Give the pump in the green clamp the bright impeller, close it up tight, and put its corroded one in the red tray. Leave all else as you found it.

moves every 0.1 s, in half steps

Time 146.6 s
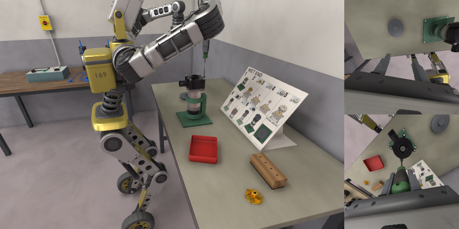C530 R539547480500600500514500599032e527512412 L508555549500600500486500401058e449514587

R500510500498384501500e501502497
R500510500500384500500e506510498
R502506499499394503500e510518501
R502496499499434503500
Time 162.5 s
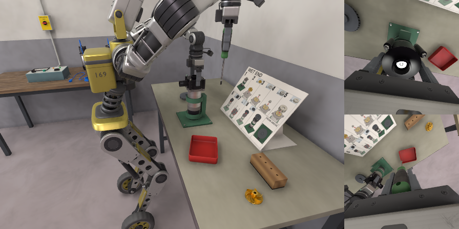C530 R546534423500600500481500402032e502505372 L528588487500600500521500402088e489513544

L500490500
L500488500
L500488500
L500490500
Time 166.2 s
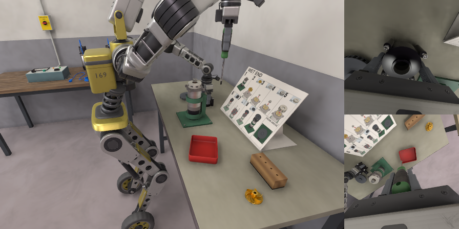C530 R546534423500600500481500402032e502505373 L552638534500600500521500402088e493550558

L500502500500500500522
L500500500
hold
hold
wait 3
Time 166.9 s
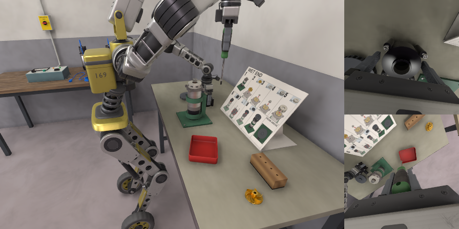C530 R546534423500600500481500402032e502505373 L552638534500600500521500402110e493550558

L500470500
L500436500
L500406500
L499390498e486430511
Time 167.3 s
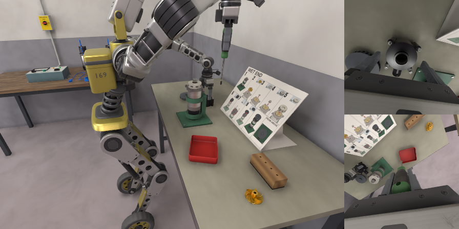C530 R546534423500600500481500402032e502505373 L552626534500600500521500402110e491543561

L499378498
L497378495500502500500
L492380488500506500500
L489382479501510502480e484440494
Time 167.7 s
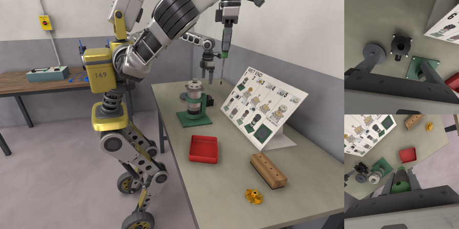C530 R546534423500600500481500402032e502505373 L552599533501600500519500402110e487528563

L479388461499516503500e486438485
L471398445500522500500e486444483
L462420427500532500500e490456480
L454444411500538500500e496466476
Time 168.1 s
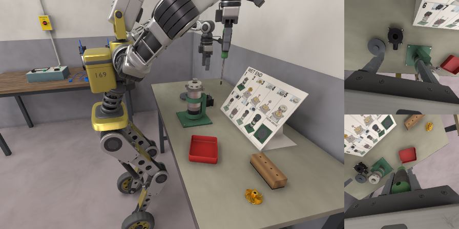C530 R546534423500600500481500402032e502505373 L546577521500600500502500400090e484516559

L448472401500542500500e502474470
L444492395501546502500e509484466
L446502394499546503500e514490460
L449508399498542501500
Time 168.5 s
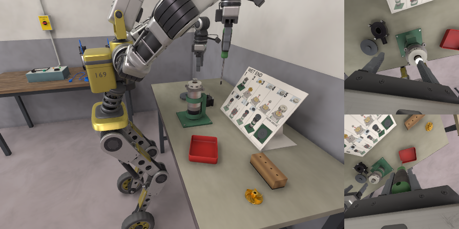C530 R546534423500600500481500402032e502505373 L534574498500600500469500405090e486512552

L461516425500532500500
L475520454500520500500
L489514479
L496504493498502501500
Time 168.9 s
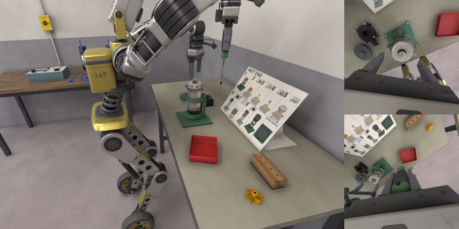C530 R546534423500600500481500402032e502505373 L528577487500600501453501412090e488512546

L500500500
hold
hold
hold
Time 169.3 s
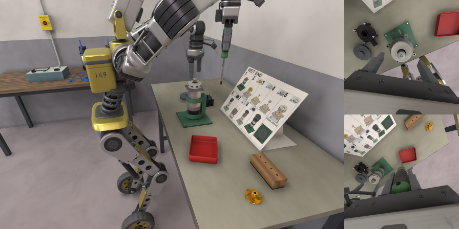C530 R546534423500600500481500402032e502505373 L528577487500600500453500412090e489513546

L500520500
L501540502
L501550502
L500552500e509516499
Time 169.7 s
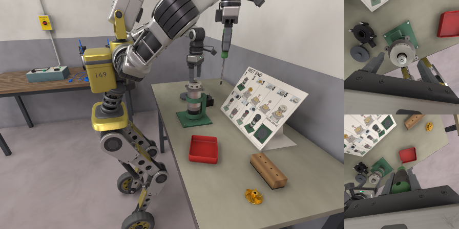C530 R546534423500600500481500402032e502505373 L528586487499600500453500412090e490516547

L499548498e508514497
L500540500e506514498
L500524500
hold
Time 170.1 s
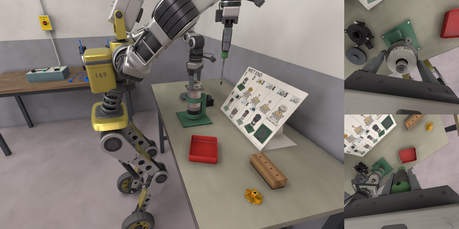C530 R546534423500600500481500402032e502505373 L528593487500600500453500412090e492519546

hold
L500498500500500500460
L500500500500500500460
L500500500500500500460
L500500500500500500490
L500500500500500500490
L500500500500500500490
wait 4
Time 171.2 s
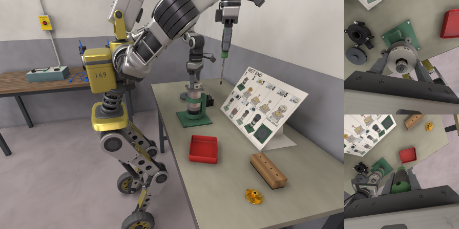C530 R546534423500600500481500402032e502505373 L528593487500600500453500412070e492519546

L500486500
L498470501
L497450502
L493440507
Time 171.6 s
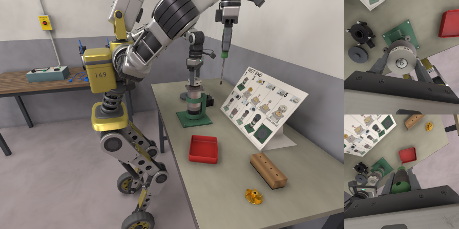C530 R546534423500600500481500402032e502505373 L528586487500600500453500412070e490516547

L479442526
L458454546e460468549
L439474568e447474572
L425492582e437486586
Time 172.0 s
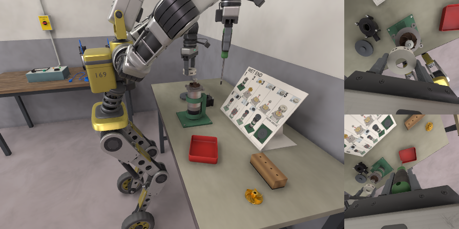C530 R546534423500600500481500402032e502505373 L519576496500600500453500412070e482510557

L421504584e432498589
L425514579e433508581
L437542569e445520566
L449572557e463532553
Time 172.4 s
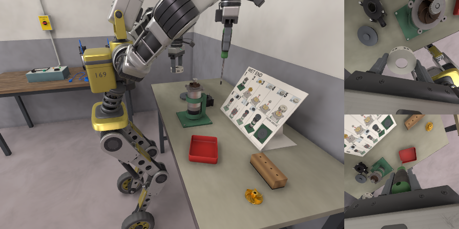C530 R546534423500600500481500402032e502505373 L503581513500600500453500412070e468512575

L462596541e486542538
L475610528500500500500e505548526
L483618518e520554513
L489620509e531560504
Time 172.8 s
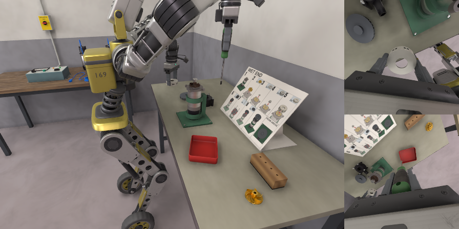C530 R546534423500600500481500402032e502505373 L497604520500600500453500412070e468522581

L495622503e539562494
L499620503e541564486
L500614500e530580495
L500604500e519590497
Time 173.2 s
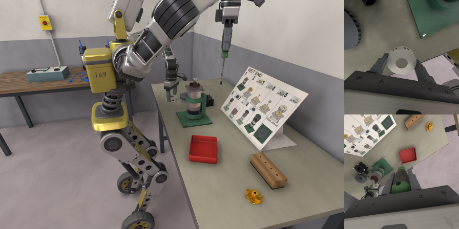C530 R546534423500600500481500402032e502505373 L496631521499600500453500412070e476538579

L500578500e511566498
Re500500500 L500548500e501546502
L500522500e498526501
L501506502e497512502
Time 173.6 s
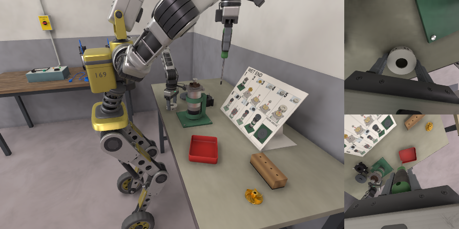C530 R546534423500600500481500402032e502505373 L496643521500600500453500412070e477549579

Le498504501
hold
L500500500
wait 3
L500500500500500500521
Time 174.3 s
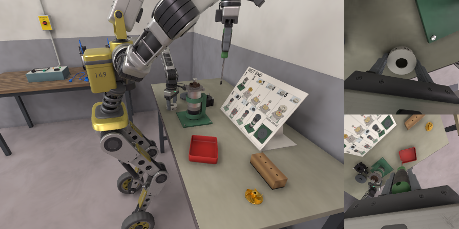C530 R546534423500600500481500402032e502505373 L496643521500600500453500412070e477550579

hold
hold
hold
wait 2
L500470500
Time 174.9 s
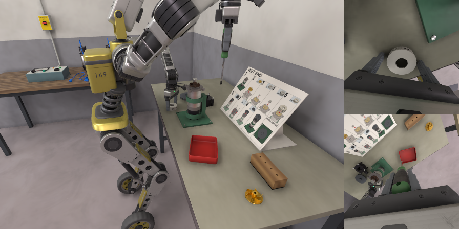C530 R546534423500600500481500402032e502505373 L496643521500600500453500412091e477549579

L500434500
L501404502
L500386500
L500376500e470428510
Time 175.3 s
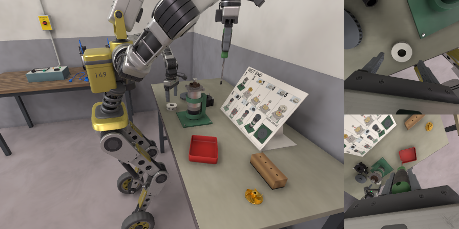C530 R546534423500600500481500402032e502505373 L497623521500600500453500412091e472538582

L500374500500502500500e467426507
L502374499500506500500e466432503
L502374496501510502500e470440498
L507374493501520502500e477446494
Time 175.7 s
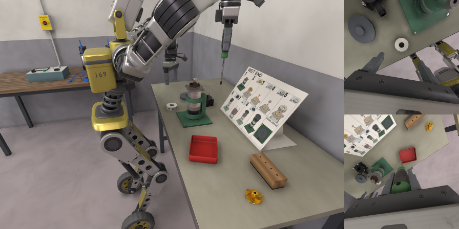C530 R546534423500600500481500402032e502505372 L497595521500600500449500414091e465523583

L511378488500530500460e484452486
L515398483500546500460
L519426478501560502460
L526458471501576502488
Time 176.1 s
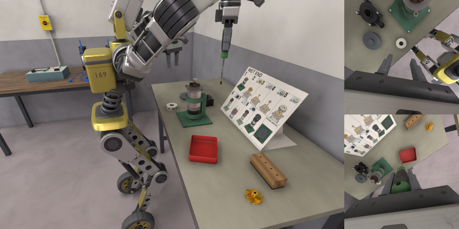C530 R546534423500600500481500402032e502505373 L500573517500600500424500435039e464516580

L532482468500590500500e541504471
L534496464500600500500e545510471
L534500461500606500500e549518469
L537500462500608500500e548522467
